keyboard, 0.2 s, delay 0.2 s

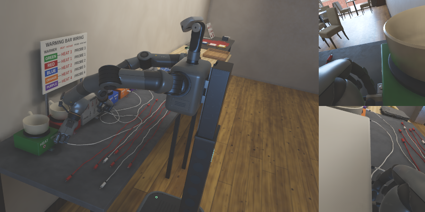R -264 792 1555, -31 94 11, 66 14 74, 0, tips 15 35 107, 25 55 109, 6 46 63, -14 43 56. L -409 798 1172, -34 94 4, -3 -5 100, 0, tips 16 -35 107, 25 -55 109, 6 -46 63, -14 -43 57. Base. Camera 827, 5 41 91, 99 -13 0

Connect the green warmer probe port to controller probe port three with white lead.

R> a4 w1 L> a3 r1 w2
